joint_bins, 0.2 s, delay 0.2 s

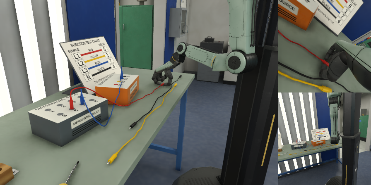R joints 65 -17 115 16 -64 -31, 295 -304 -2, -3 -4 -100, 80 -60 0, 10, tips 22 35 129, 23 77 130, 8 53 90, -13 48 80. Torso joints 754. Base. Camera 584 905 400, -11 -93 -34, -99 12 0

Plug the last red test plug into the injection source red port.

128 128 128 128 128 128 12 128 132 128 128 124 128 128 128 128 128 128 128 128 128 128 128
